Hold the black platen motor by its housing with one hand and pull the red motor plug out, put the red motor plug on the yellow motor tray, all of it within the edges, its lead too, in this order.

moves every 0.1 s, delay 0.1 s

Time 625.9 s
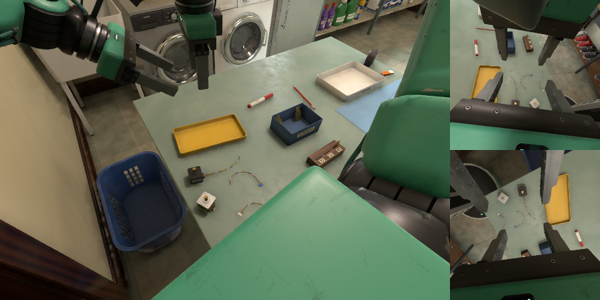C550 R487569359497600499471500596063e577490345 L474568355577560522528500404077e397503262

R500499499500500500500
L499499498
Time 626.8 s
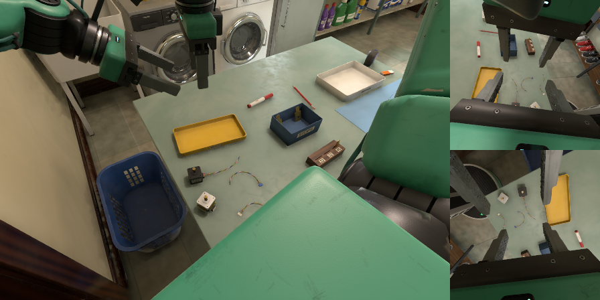C550 R487569359497600499471500596063e577490345 L474568355577559523529500404077e397503261

L500498497
hold
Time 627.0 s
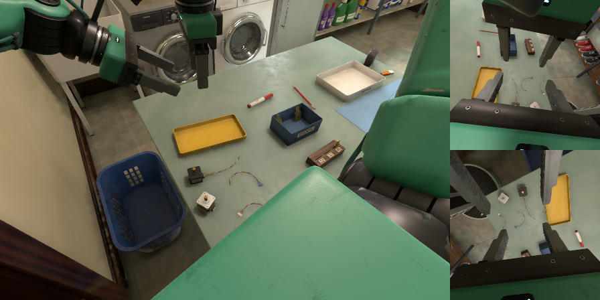C550 R487569359497600499471500596063e577490344 L474568355577559523529500404077e397502261

R500499498
hold
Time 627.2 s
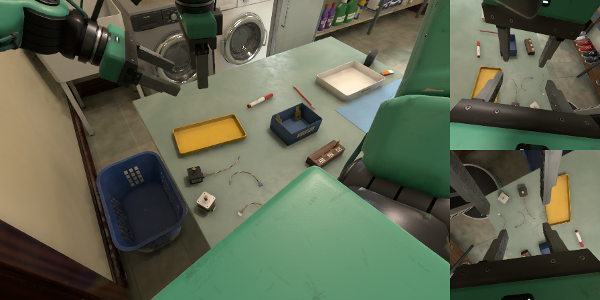C550 R487569359497600499471500596063e577490344 L474567355577559523529500404077e396502261

R500501498 L500501498
R500505498e498506501 L500505498e500509502
R500509498e498511501 L500510499e500514502
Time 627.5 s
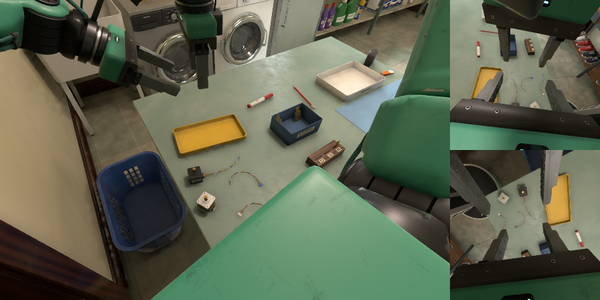C550 R487570359497600499471500596063e577491345 L474568355577559523529500404077e396503261

R500513499e498516501 L500513499e500518502
R500516499e498518501 L500516498e500520501
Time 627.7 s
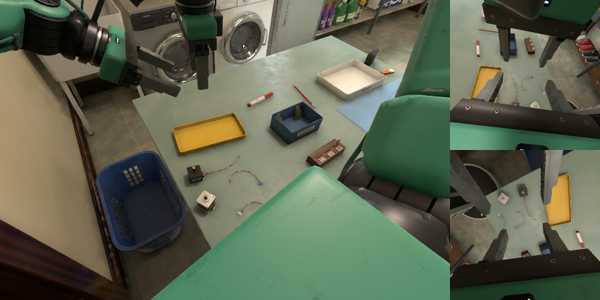C550 R487569359497600499471500596063e577490345 L474568355577559523529500404077e396503261

R500521498e498521502 L500521498e500523502
R500524498e497522503 L500524498e500525503
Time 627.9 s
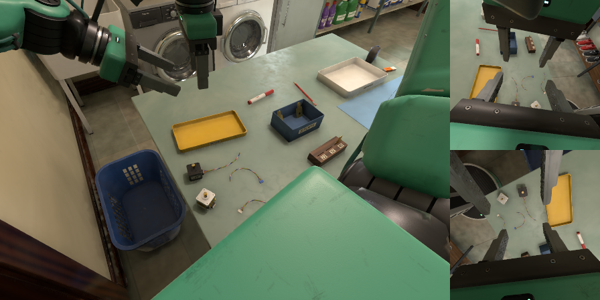C550 R487569359497600499471500596063e577490344 L474568355577559523529500404077e396503261

R500524498e497522503 L500524498e499525503
R500521499e497521502 L500521499e500524502
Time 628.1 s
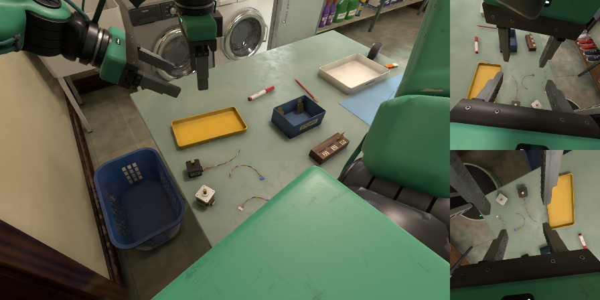C550 R487571359497600499471500596063e577492345 L474569355577559523529500404077e396505262

R500519499e498521501 L500519499e500522502
R500519498e498521501 L500519498e501522501
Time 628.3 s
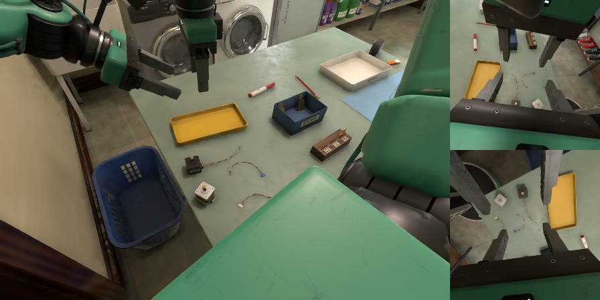C550 R487571359497600499471500596063e577490345 L474569355577559523529500404077e396504262

R500520498e498522501 L500520498e500523501
R500520498e498522501 L500520498e500524502
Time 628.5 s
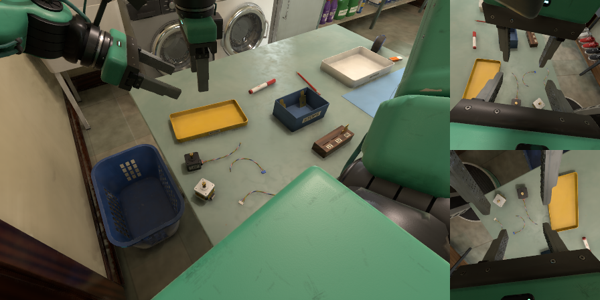C550 R487571359497600499471500596063e577492345 L474569355577559523529500404077e396505262

R500521499e498522502 L500521499e500524502
R500520499e498521502 L500520499e500523502
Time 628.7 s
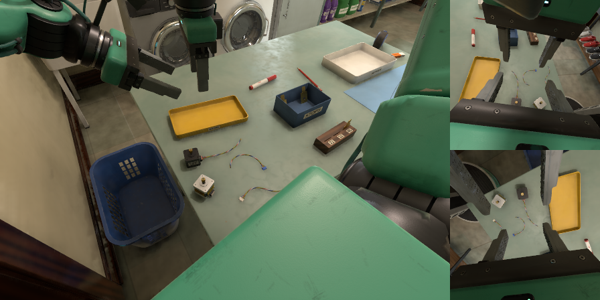C550 R487571359497600499471500596063e577490345 L474569355577559523529500404077e396504262

R500519499e498520501 L500519498e500522501
R500518498e498521501 L500518498e501521501
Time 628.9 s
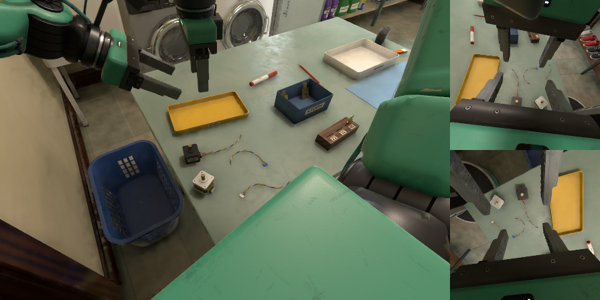C550 R487571359497600499471500596063e577491345 L474570355577559523529500404077e396504262

R500519498e498522501 L500520498e501522501
R500520498e498522501 L500520499e500523501
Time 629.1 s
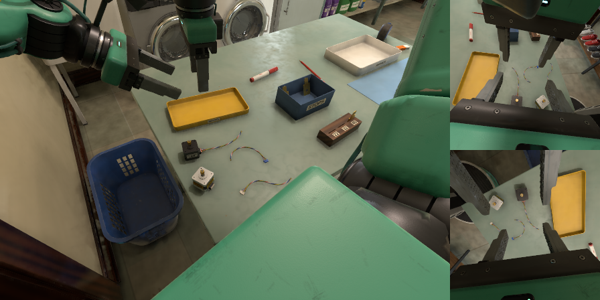C550 R487571359497600499471500596063e577492345 L474569355577559523529500404077e396505262

R500521499e498522501 L500521499e500524502
R500520499e498522501 L499520499e500523501
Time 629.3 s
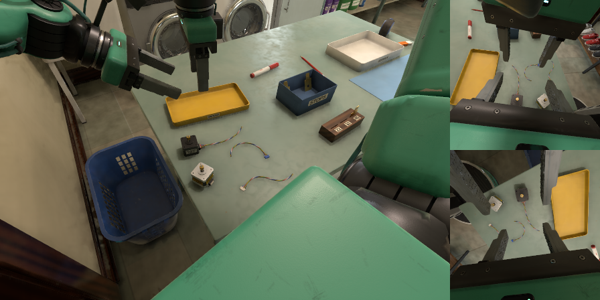C550 R487571359497600499471500596063e577490345 L474569355577559523529500404077e396504262

R500520499e498522502 L500520498e500523501
R500519498e498521501 L500519498e500522501
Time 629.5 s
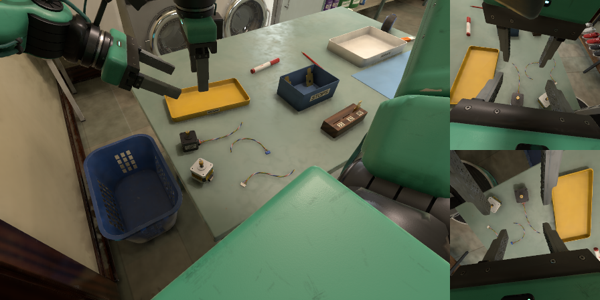C550 R487571359497600499471500596063e577491345 L474569355577559523529500404077e396505262

R500520498e498521501 L500520498e500523501
R500520498e498522501 L500520499e500524502
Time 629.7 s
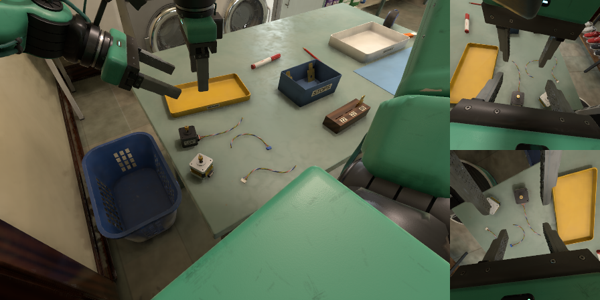C550 R487571359497600499471500596063e577491345 L474569355577559523529500404077e396505262

R500520499e498522502 L500520499e500524502
R500520499e498521502 L500520499e500522501
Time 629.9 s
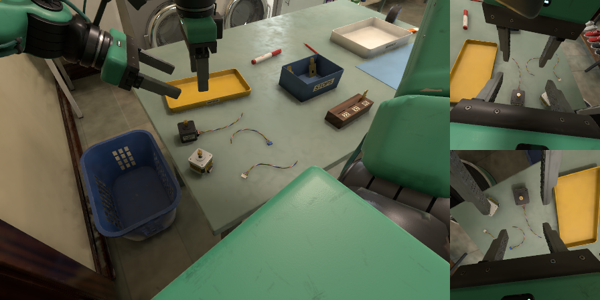C550 R487571359497600499471500596063e577490345 L474569355577559523529500404077e396504262

R500519499e498521501 L500519498e500521501
R500519498e498521501 L500519498e500522501
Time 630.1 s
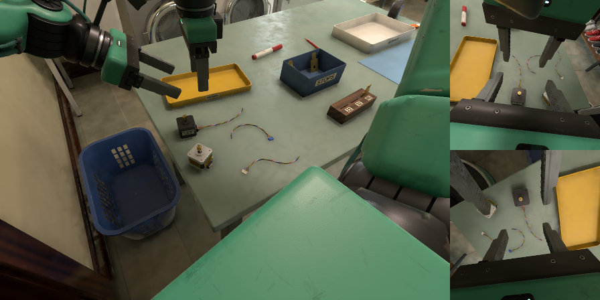C550 R487571359497600499471500596063e577492345 L474569355577559523529500404077e396505262

R500519498e498521501 L500519498e500522501
R500520499e498521501 L500520499e500522502
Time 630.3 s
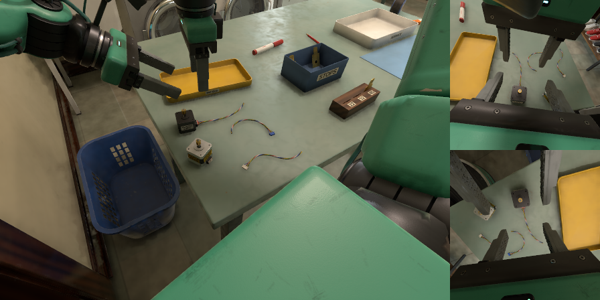C550 R487571359497600499471500596063e577490345 L474569355577559523529500404077e396504262

R500519499e498521501 L500519499e500522501
R500519499e498521501 L500519499e500522501
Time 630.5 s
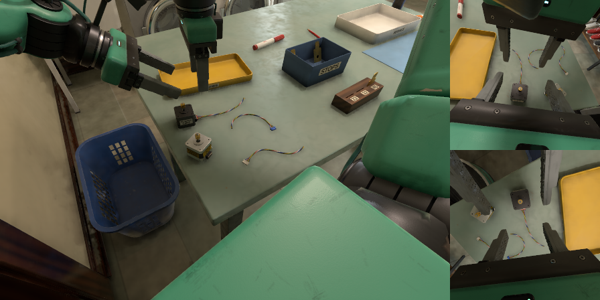C550 R487571359497600499471500596063e577490345 L474569355577559523529500404077e396504262

R500517499e498521501 L499517498e501521500
R500514499e499520500 L499514498e501519500
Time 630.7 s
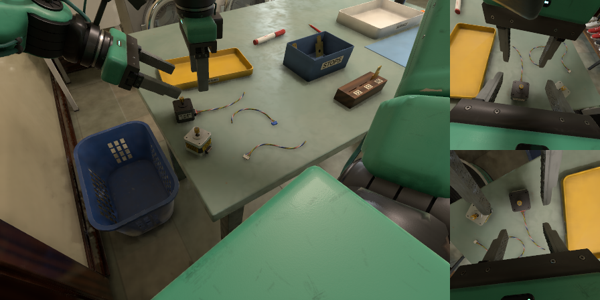C550 R487571359497600499471500596063e577490345 L474569355577559523529500404077e396504262

R500509498e499515500 L500510499e501515500
R500505498e498508501 L500505499e501509501
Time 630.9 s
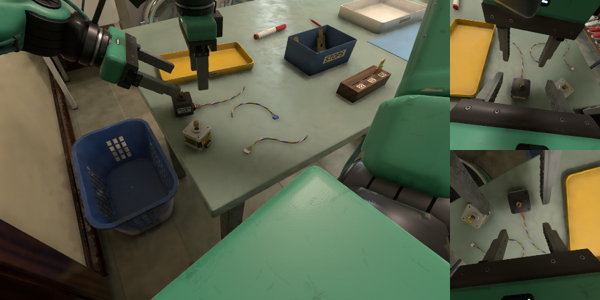C550 R487569359497600499471500596063e577491345 L474568355577559523529500404077e396503261

Le500504501
hold
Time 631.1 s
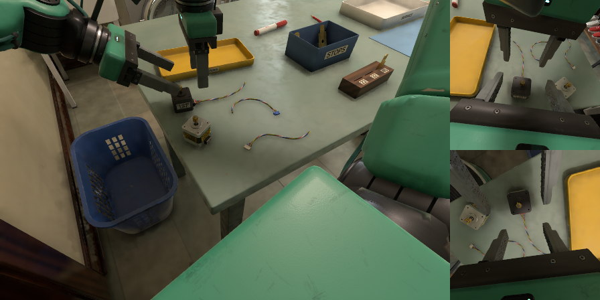C550 R487569359497600499471500596063e577490345 L474567355577559524529500404077e396503261

hold
Le503499502
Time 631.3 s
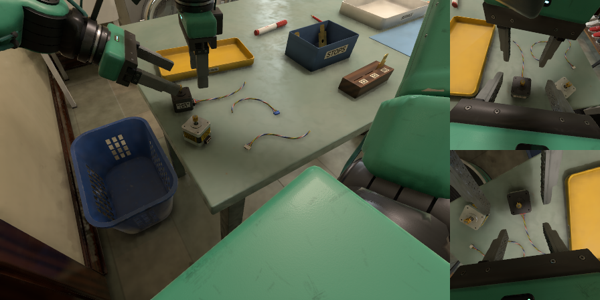C550 R487569359497600499471500596063e577490345 L474567355577559524529500404077e396503261

L501500499e511491502
Le520484502
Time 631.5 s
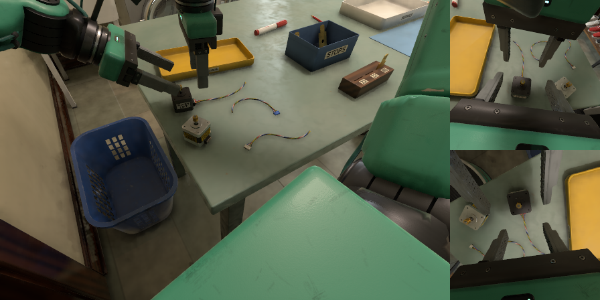C550 R487569359497600499471500596063e577490345 L474568355577559523529500404077e398501261

L501499498e524482501
L500500498500500499500e526482502
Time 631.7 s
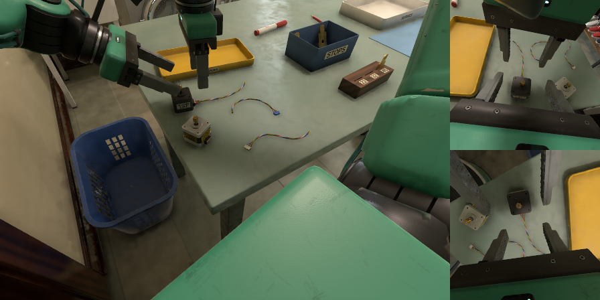C550 R487569359497600499471500596063e577490345 L474567355577559523529500404077e401499262

L500500499e528483503
Le530484503
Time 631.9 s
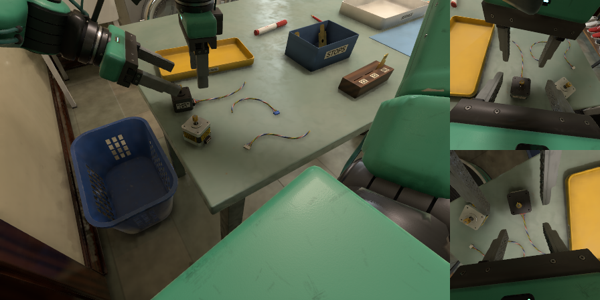C550 R487569359497600499471500596063e577490345 L474568355578559523529500404077e409493262

Le530486503
hold
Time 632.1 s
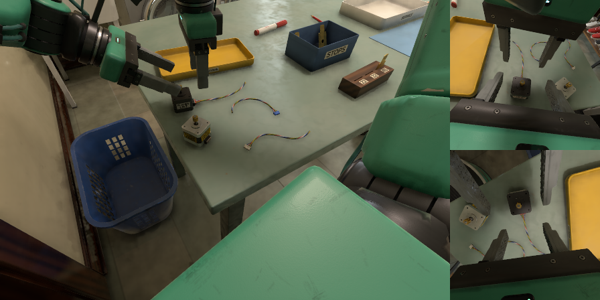C550 R487569359497600499471500596063e577490345 L474568355577559523529500404077e412491262

Le508498502
hold
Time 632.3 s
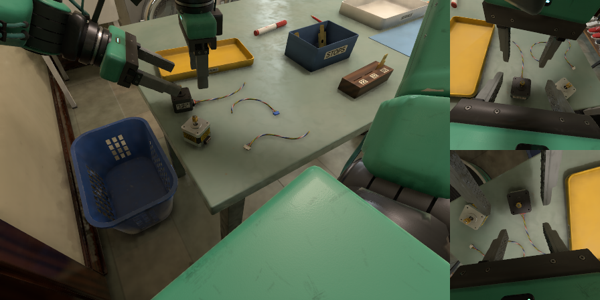C550 R486569359497600499471500596063e577490345 L474568355577559524529500404077e417488262

hold
R500500499500500500490 L501500498500500500497
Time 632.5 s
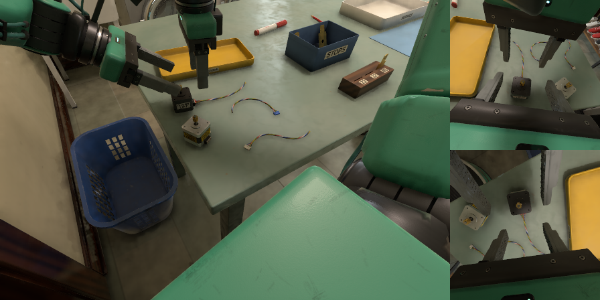C550 R487569359497600499471500596063e577490345 L474568355577559523529500404077e417488262

R500503498 L501503499
R500508497500500500472 L501508500501500500495e492509505
